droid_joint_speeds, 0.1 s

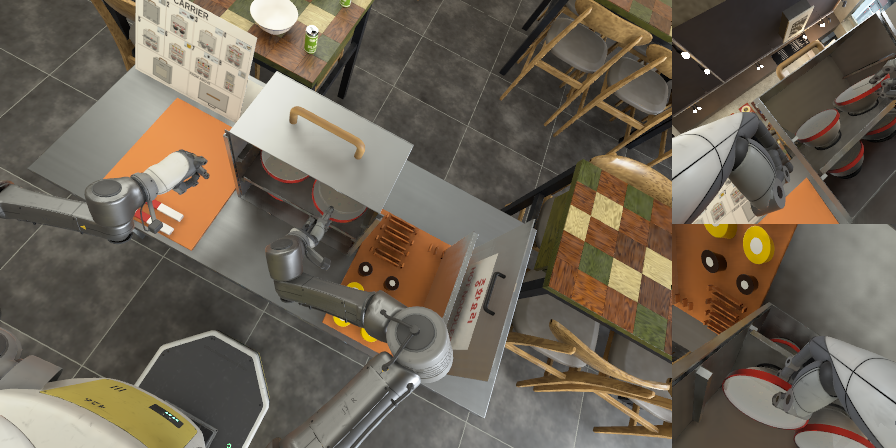R joints 93 45 -113 120 26 -72 -55, 699 -111 208, 100 -7 -4, -4 1 -100, 2, tips 17 40 134, 26 59 136, 7 59 135, -11 46 60. L joints 39 71 -54 138 7 -60 78, 603 211 250, 48 -12 -87, -84 21 -50, 0, tips 22 -47 87, 19 -51 134, 7 -47 80, -11 -44 72. Torso joints 748. Base. Camera 334 -156 1077, 37 1 -93, 45 -87 17

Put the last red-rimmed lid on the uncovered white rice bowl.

[0.00, 0.00, 0.00, 0.00, 0.00, 0.00, 0.00, 0.97, -0.004, -0.012, -0.005, 0.002, 0.013, 0.002, 0.000, 0.000, 0.000, 0.000, 0.000, 0.000, 0.00, 0.00, 0.00, 0.00, 0.00, 0.00, 0.00, 1.00, 0.000, 0.000, 0.000, 0.000, 0.000, 0.000, 0.000, 0.000, 0.000, 0.000, 0.000, 0.000, 0.000, 0.000, 0.000, 0.00]
